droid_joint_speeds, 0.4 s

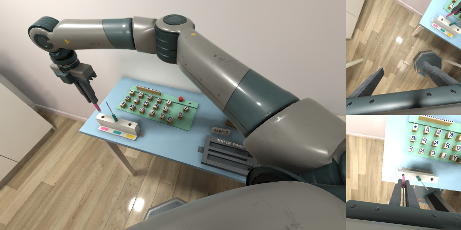R joints 92 -5 -89 68 -89 91 -69, 628 148 192, 0 0 -100, -61 -79 0, 11. L joints 118 76 -85 117 -68 115 -134, 424 458 389, 0 0 -100, 0 -100 0, 128. Torso joints 825. Base. Camera 126 -22 634, 56 -21 -80, -35 -94 0

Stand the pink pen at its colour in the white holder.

[-0.10, -0.01, -0.07, 0.01, -0.07, -0.09, 0.02, 0.94, 0.00, 0.00, 0.00, 0.00, 0.00, 0.00, 0.00, 0.00, 0.000, 0.000, 0.000, 0.000]
